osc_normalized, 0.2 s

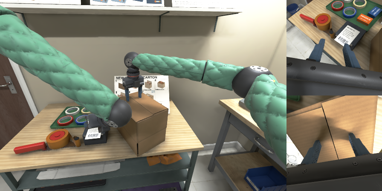R 832 67 231, 0 0 -100, 55 -83 0, 69. L 600 224 221, 48 65 -58, 64 -72 -28, 46. Base. Camera 155 3 573, 90 1 -44, 2 -100 0

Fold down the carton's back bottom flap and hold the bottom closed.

[-0.002, 0.002, 0.001, -0.004, 0.000, 0.000, -0.27, 0.054, 0.300, -0.122, -0.201, -0.033, 0.263, 0.17, 0.000, 0.000, 0.000]
